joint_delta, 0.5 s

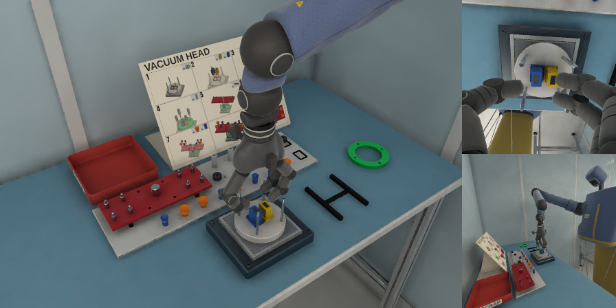R joints 118 25 -122 120 -62 12 -95, 637 -75 121, 0 -2 -100, 12 -99 2, 41, tips 0 -32 160, 15 31 162, -15 30 162. Torso joints 662. Base. Camera 101 261 755, 70 -35 -63, -45 -89 0

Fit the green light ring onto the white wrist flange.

R552591468496476534402586t500457516i500544516m500544516 T499 B500500500
